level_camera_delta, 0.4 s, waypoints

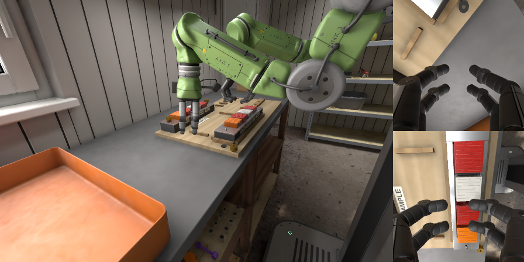R 153 190 687, 0 100 0, 83 0 -56, 28, tips 19 -22 131, 18 22 131, -18 22 131, -18 -23 131. L -39 208 508, -10 99 -2, 9 -1 -100, 31, tips 18 24 147, 18 -23 147, -18 -23 147, -18 23 147. Base. Camera 1152, -2 40 92, 100 6 0

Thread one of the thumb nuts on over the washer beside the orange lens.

R500500500500500500499t500500500i500501500m500501500r500500500 L588504493500458501501t500499500i500499500m500499500r500501500 B500500500
